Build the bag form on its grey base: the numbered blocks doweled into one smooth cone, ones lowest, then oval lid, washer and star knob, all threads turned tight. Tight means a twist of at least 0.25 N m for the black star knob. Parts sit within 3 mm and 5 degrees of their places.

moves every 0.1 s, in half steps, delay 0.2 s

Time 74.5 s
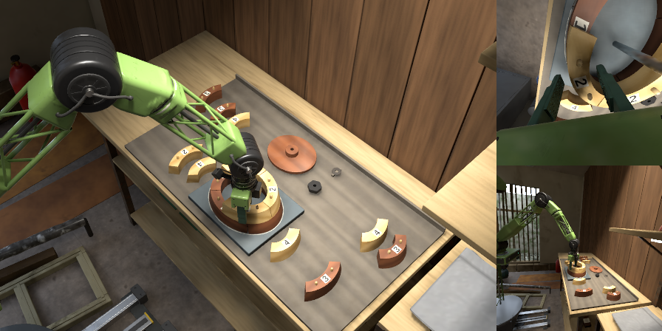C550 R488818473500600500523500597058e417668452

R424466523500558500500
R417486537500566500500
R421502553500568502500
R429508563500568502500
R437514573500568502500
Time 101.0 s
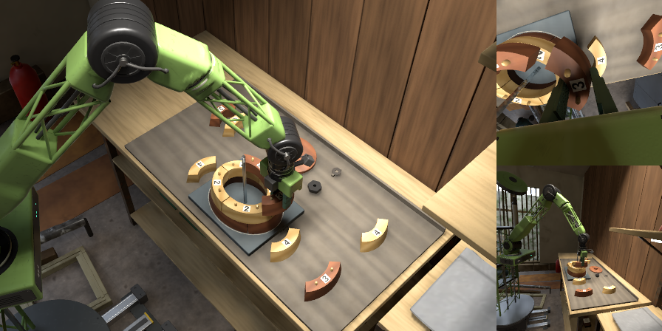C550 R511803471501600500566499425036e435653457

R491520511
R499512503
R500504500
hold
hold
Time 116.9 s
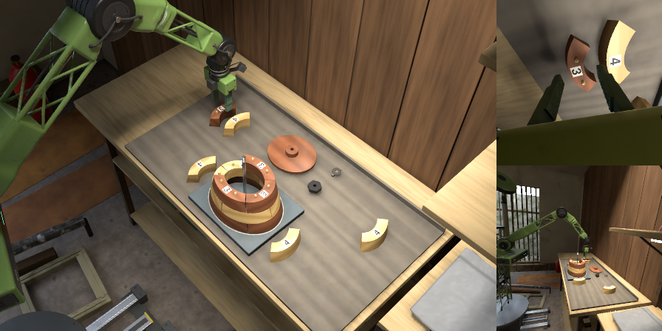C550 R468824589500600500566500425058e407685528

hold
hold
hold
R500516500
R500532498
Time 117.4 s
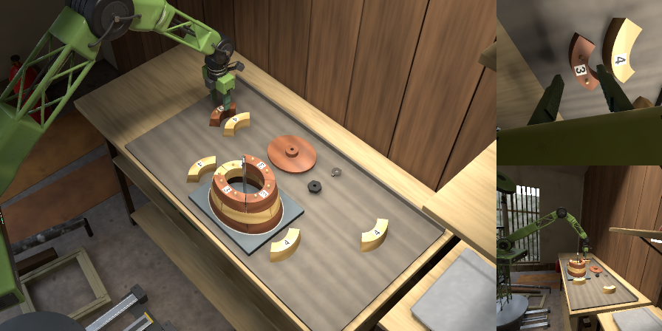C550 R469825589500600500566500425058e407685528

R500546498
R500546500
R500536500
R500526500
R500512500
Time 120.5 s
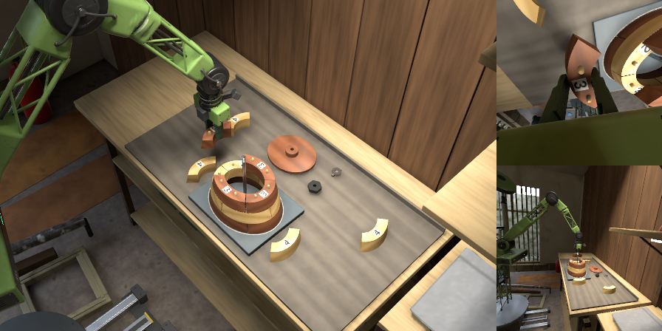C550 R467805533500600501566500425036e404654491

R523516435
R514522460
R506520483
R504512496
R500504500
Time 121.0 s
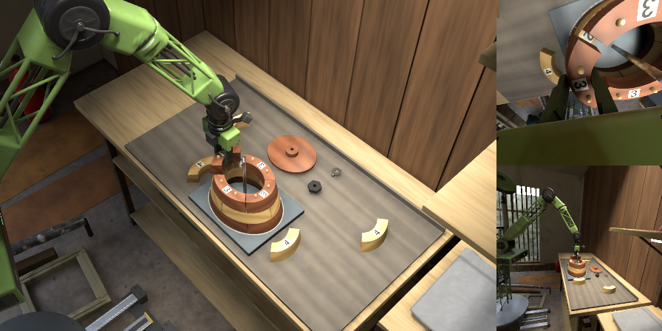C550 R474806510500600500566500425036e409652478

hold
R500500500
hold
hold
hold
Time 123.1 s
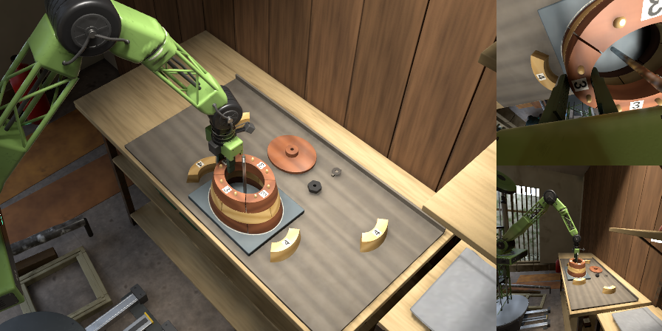C550 R475812509499600501565501424036e414656479

hold
hold
hold
R502500500500500500522
hold
hold
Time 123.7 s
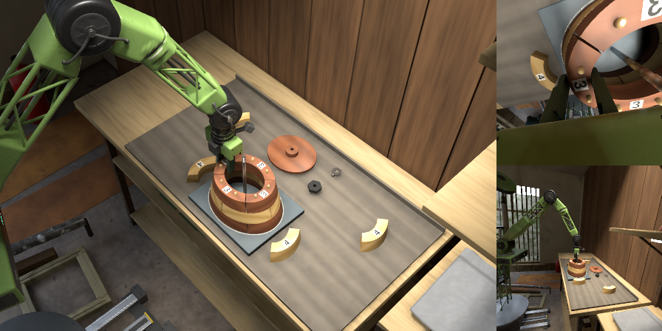C550 R475812509500600500565500424036e413656479

hold
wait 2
R500498500
R500496500
R500488502
R500472504
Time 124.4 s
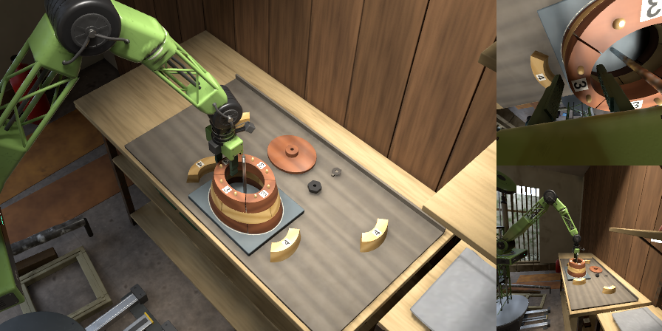C550 R475812509500600500565500424058e414656479

R505456513
R514442533
R524444556
R531464579
R535492597500502500500
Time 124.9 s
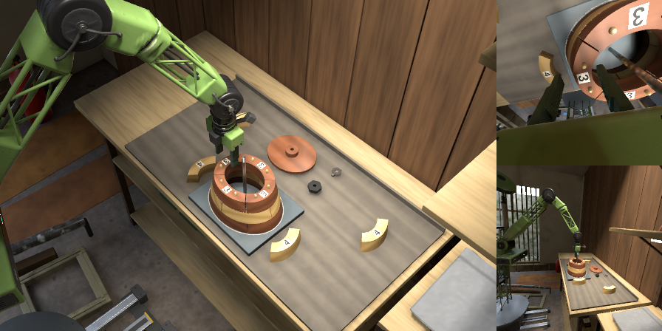C550 R477803512500600500565500424058e409652478

R532518611
R527534616
R515548619
R505552620
R495552617500502500500
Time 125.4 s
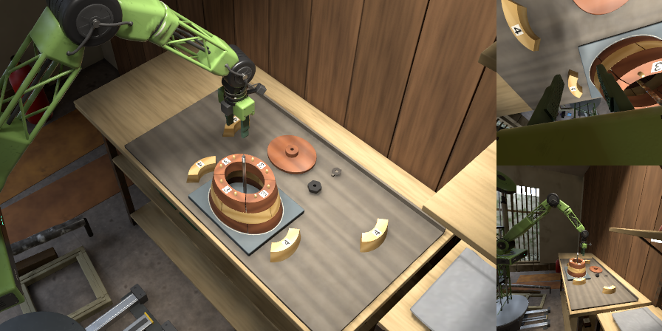C550 R485802538500600500565500424058e412661493

R488552610
R484556596
R484554576
R489550549
R495540527
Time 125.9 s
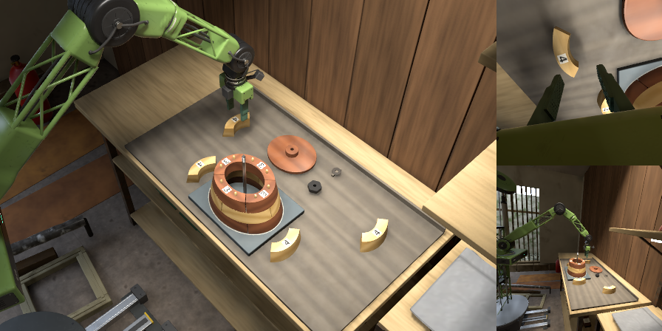C550 R483816568499600499564500423058e414678514

R499524510
R500510504
R500504500
R500502500
hold
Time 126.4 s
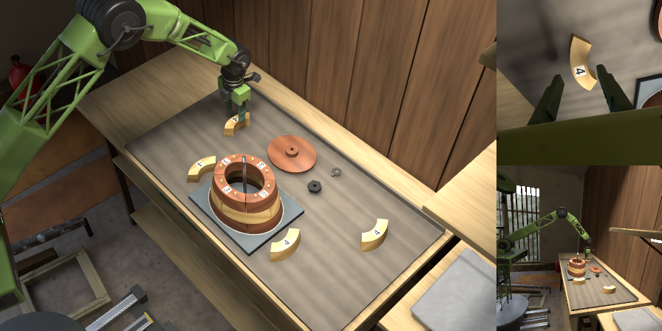C550 R481825576500600500564500423058e415685520

hold
R500514500
R498530498
R498544500502502500500
R500544500
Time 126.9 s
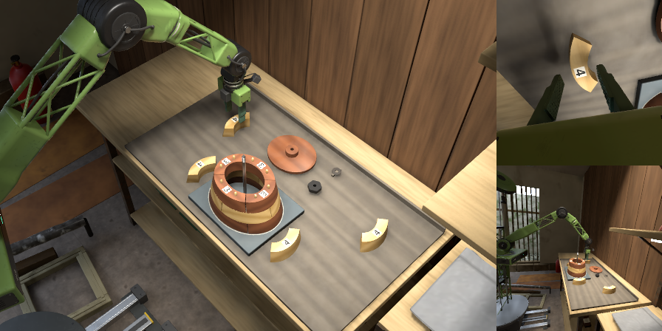C550 R481827576500600500564500423058e416686520

R500536500
R500526500
R500512500
hold
hold
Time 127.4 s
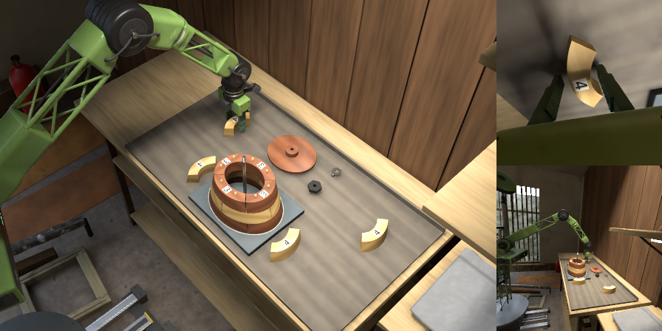C550 R481837576500600501563501423058e418692522

R500498500500500500462
hold
hold
hold
hold
hold
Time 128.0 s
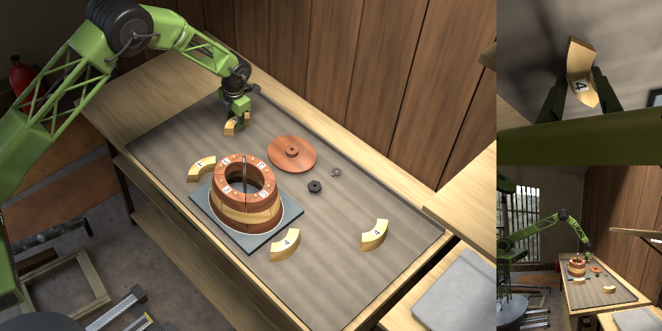C550 R481837576500600501563501423037e418692522

hold
R500498500
R500492498
R500480496
R501466488500504500500
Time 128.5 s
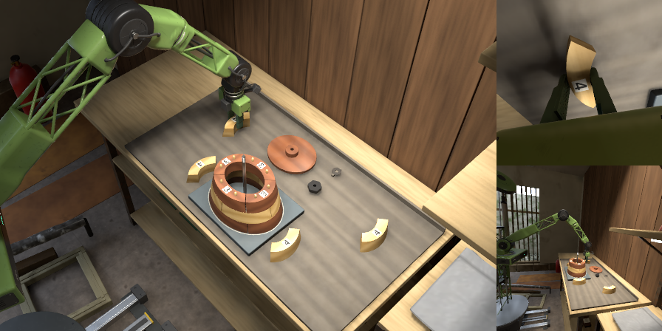C550 R481837576500600501563501423034e418692522

R503452470500512500500
R507440449500518500500
R510432424500528500500
R510432406498536500500
R511430396498540500500
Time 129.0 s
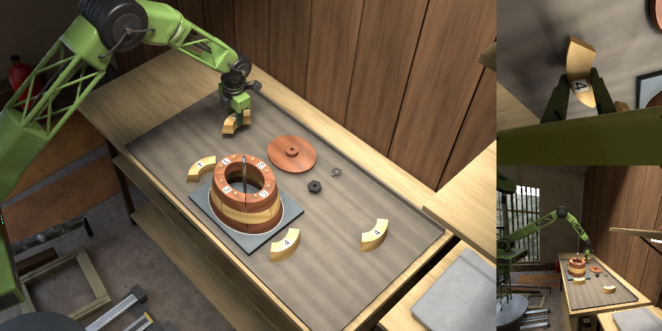C550 R482826569500600501557501418034e416683516

R510428392500540500500
R512430390500542500500
R512432390500542502500
R512440390498542502500
R512450388498542500500
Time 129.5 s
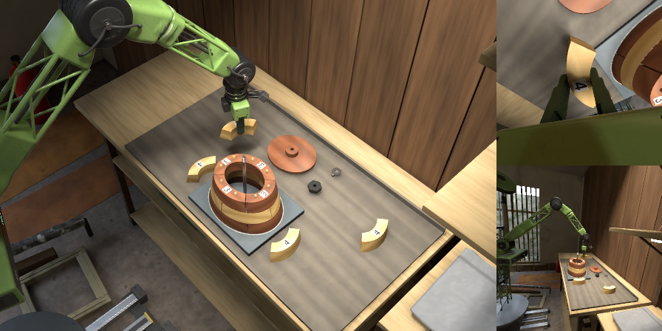C550 R485808542501600501524501403034e414665496

R511468398500538500500
R509484415500532500500
R506500443498522500500
R503506470498512500500
R502506486
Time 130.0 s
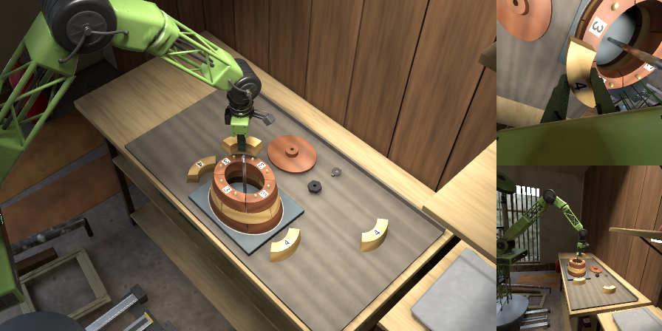C550 R488796514500600501488501401034e412654478

R502504496
R500502500500500500500
hold
hold
hold
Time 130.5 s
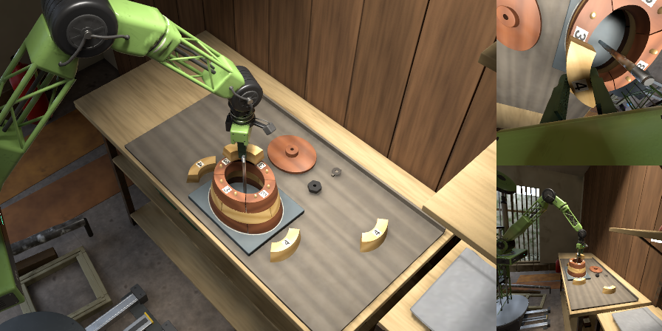C550 R489798510500600500482500402034e413654475

hold
R500500500
R502502500500502500500
R502506498
R500508498
R500510500
R500510500
R500512500
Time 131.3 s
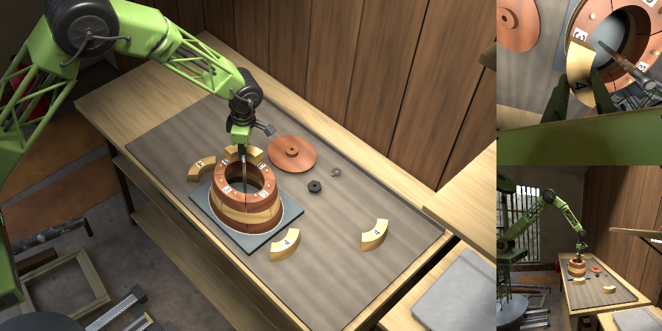C550 R489799510500600500481500402034e414655476

R500510500
R500510500
R500512500
R500512500
R500500500
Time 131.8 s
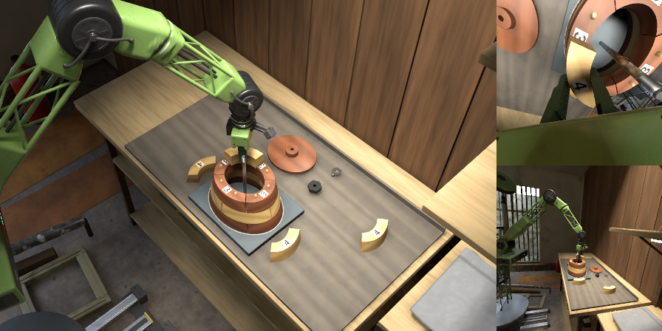C550 R489802510500600500481500402034e415656476

hold
hold
hold
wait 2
R500500500500500500524
hold
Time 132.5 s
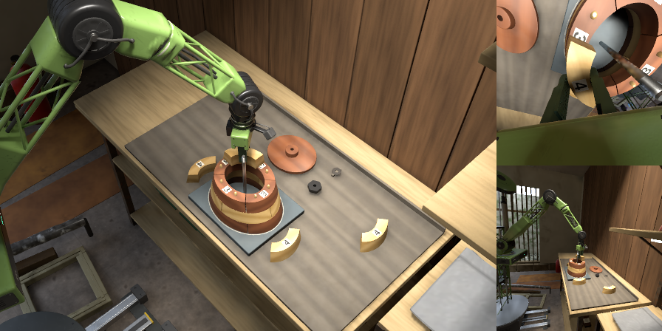C550 R489802510500600500481500402034e415656476

hold
R500498500
hold
hold
hold
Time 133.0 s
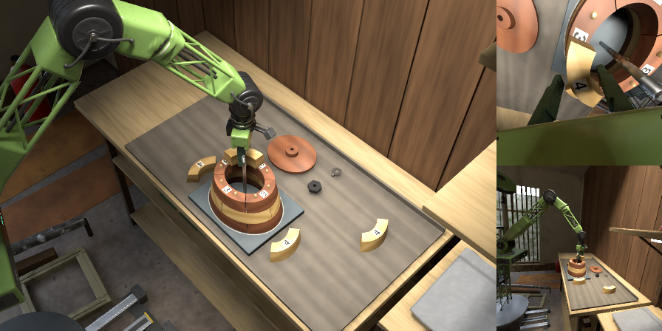C550 R489802510500600500481500402058e415656476

R500498500
R498490500
R496474504500498500500
R491460511500492500500
R479450526500478500500
R465450544500466500500
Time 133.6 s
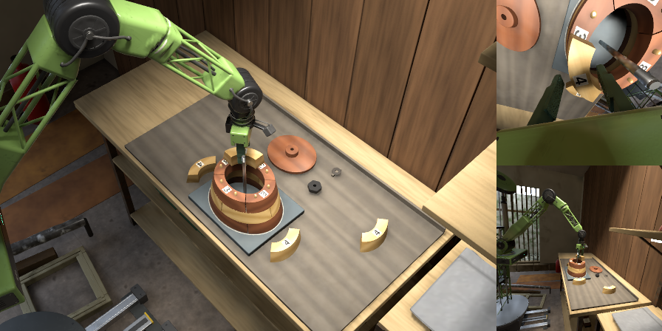C550 R488798510500600500483500402058e414655476

R444468558500452500500
R429496564500442500500
R421530555500442500500
R422560539500446500500
R428584520500452500500
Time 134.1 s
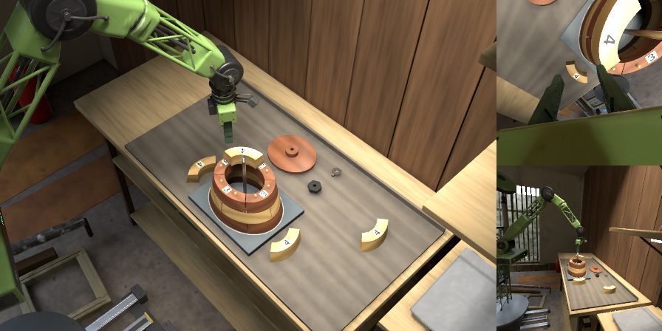C550 R475791524501600500523500403058e403648481

R435596509500460500500
R444600504500468502500
R456592501500474502500
R470574499500482500500
R484552498500490500500
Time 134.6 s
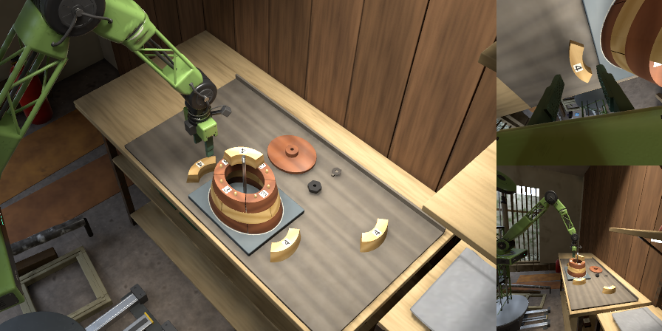C550 R457815528500600500558500419058e403654491

R494532499
R500514500
R500504500
hold
hold
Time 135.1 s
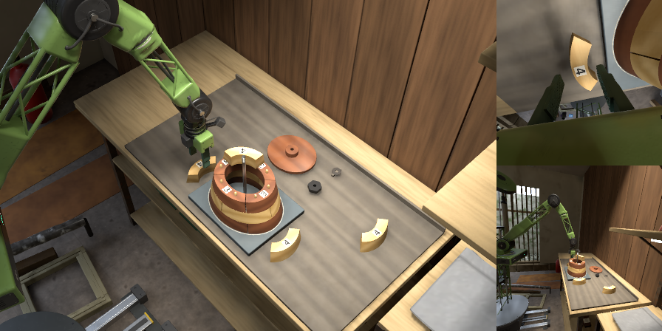C550 R454825527500600500564500423058e408660496

R500502500
R500514500
R500530500
R500542500
R500544500
R500538500
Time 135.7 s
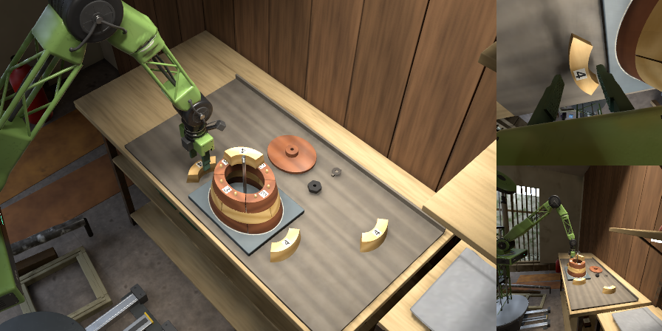C550 R454830527500600500564500423058e410662498

R500526500
hold
hold
R500500500
hold
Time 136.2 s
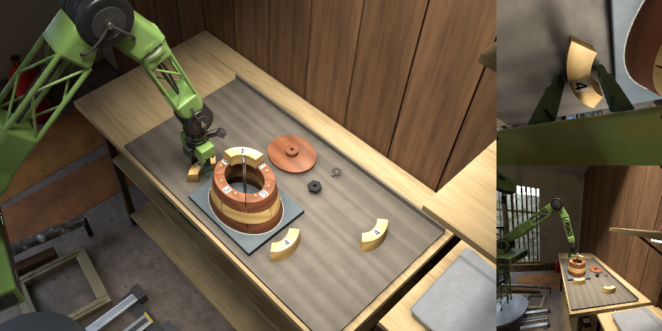C550 R454837527500600500564500423058e414668500

R500500500500500500462
R500500500
hold
hold
hold
hold
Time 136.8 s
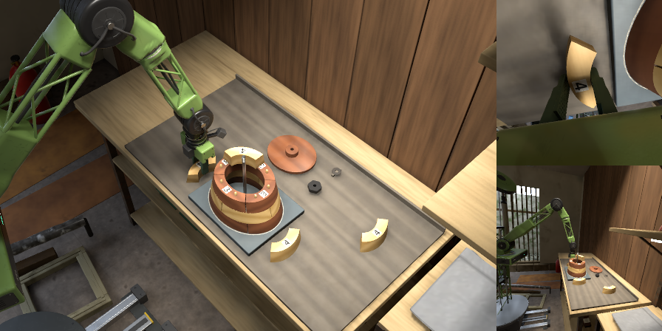C550 R454837527500600500564500423035e414668500

hold
R500496500
R500488500
R498472496500496500500
R493454489500488500500
